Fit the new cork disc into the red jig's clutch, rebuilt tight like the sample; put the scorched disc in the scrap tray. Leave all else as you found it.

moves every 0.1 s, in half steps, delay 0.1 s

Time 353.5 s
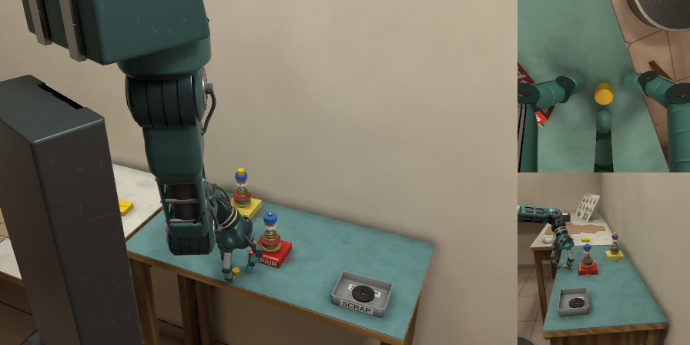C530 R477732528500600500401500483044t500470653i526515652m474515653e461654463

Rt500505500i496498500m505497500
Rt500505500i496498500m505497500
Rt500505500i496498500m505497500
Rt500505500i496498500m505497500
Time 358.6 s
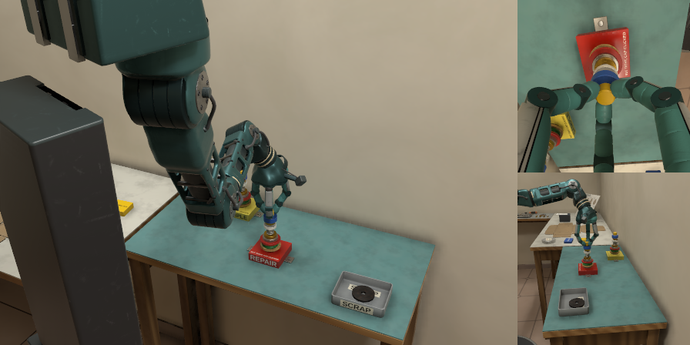C530 R500700548500600501410501457012t500487651i514508651m488507651e470647476

R499528499i461477464
hold
hold
R499520499
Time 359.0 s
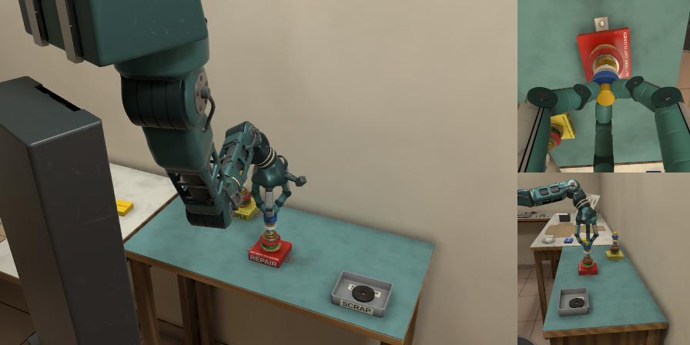C530 R500700548501600502410501456012t500487651i514508651m488507651e470647476

R499512499
R499506499
R499500499
R499496499
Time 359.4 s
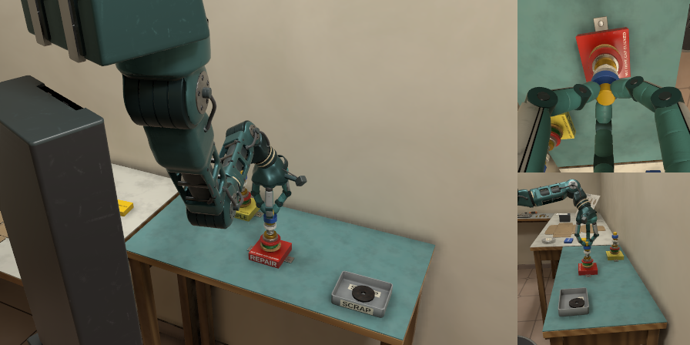C530 R500700548500600500410500457012t500487651i514508651m488507651e470648476

hold
R499496499t500528481i465480471m536479468
Rt500527483i467481474m534480471
Rt500530480i464479469m537478466
Rt500533476i461477463m540477460
Rt500526483i468482475m533481472
Rt500509496i488493494m513493493
Rt500499500i500500501m500500501
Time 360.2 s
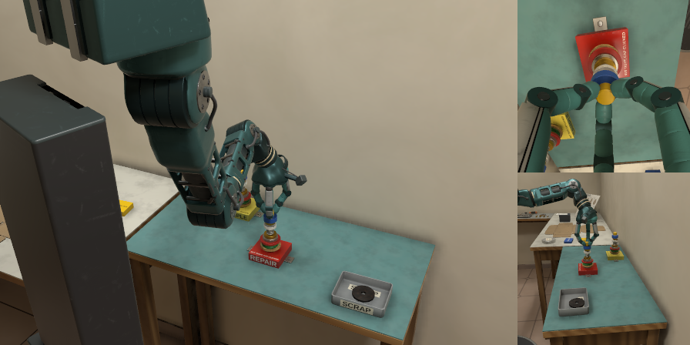C530 R500700548500600500410500457013t500486651i515509651m488507652e470647476

R499498499500502500500t500499500i501501500m499501500
Rt500499499i501501499m499501499
Rt500499499i501501499m499501499
R500498500t500495500i505503500m494503500
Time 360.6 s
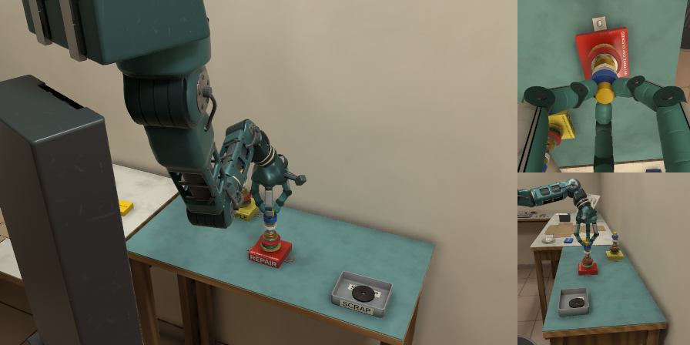C530 R500700548500600500410500457018t500483652i517510652m486508652e470647476

R500488500t500487500i510506500m488507500
R500478500t500482501i514508501m485509500
R500464500t500484501i514508501m486508500
R500450497i508505500
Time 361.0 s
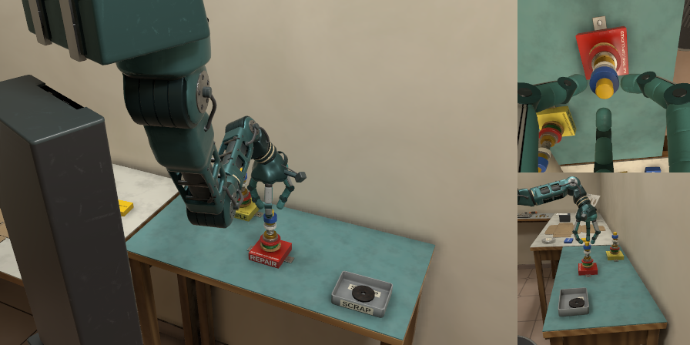C530 R500696548500600500410500457051t500466652i530517652m472516652e470647477

R495442485t500496500i504502500
R489442465
R481450441
R475460427500498500500
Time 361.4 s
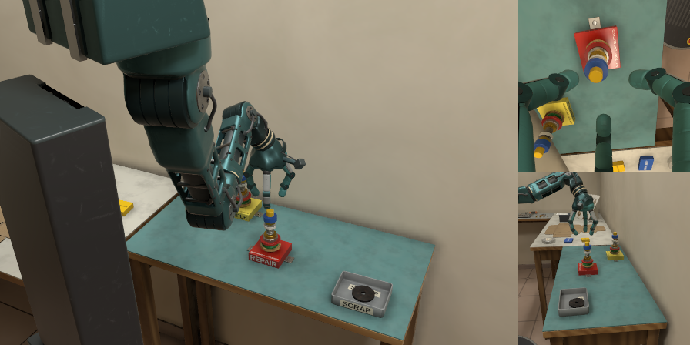C530 R498685544500600501410500457059t500462653i533519652m467519652e470648475

R478476433
R483486451
R492494476
hold
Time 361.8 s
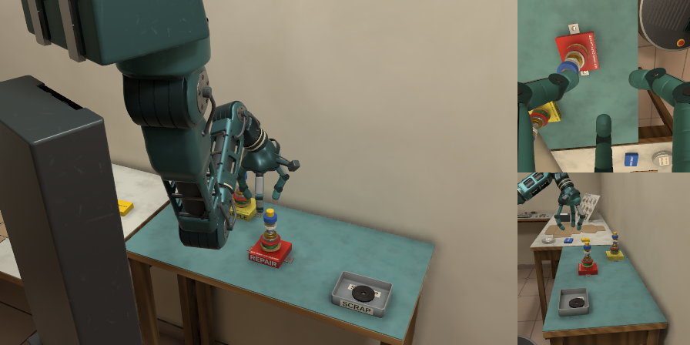C530 R494680532500600501410501457060t500462652i533519652m467519652e467652466

hold
hold
hold
R500500497
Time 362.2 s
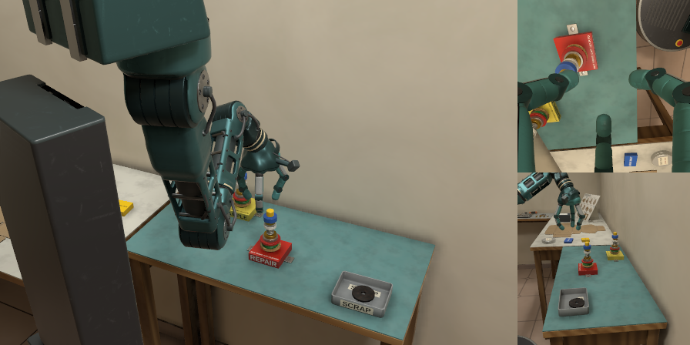C530 R494680532500600501410500457060t500462652i533519652m467519652e467652466

hold
hold
hold
hold
hold
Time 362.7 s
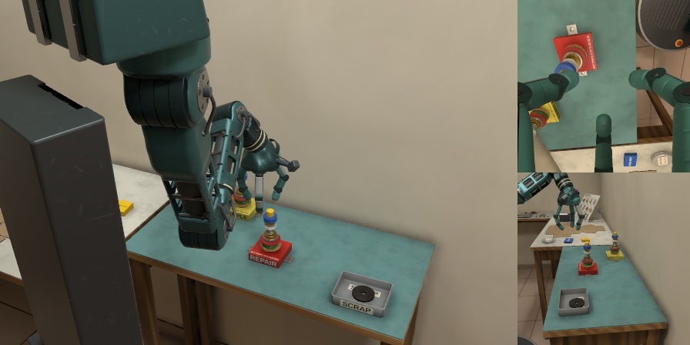C530 R494680531500600501410500457060t500462652i533519652m467519652e467652465

hold
hold
hold
hold
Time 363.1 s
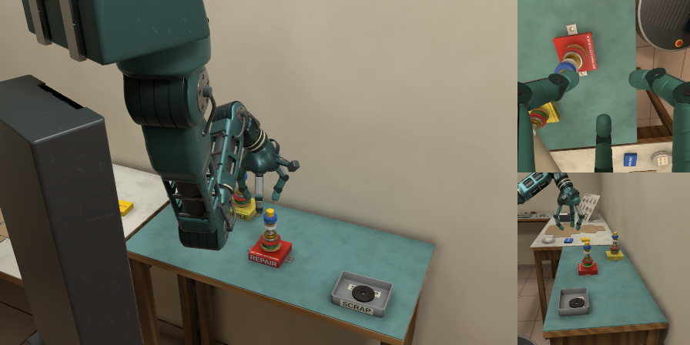C530 R494680531500600501410500457060t500462652i533519652m467519652e467652465

hold
hold
